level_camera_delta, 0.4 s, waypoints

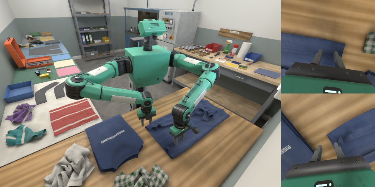R 57 656 584, 6 100 1, 96 -6 28, 43. L 244 652 450, 13 98 -11, -84 5 -54, 40. Base. Camera 1555, 2 58 82, 100 -3 0

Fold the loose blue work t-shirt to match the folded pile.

R512516509500463501500 L455518456500497499500 B500500500
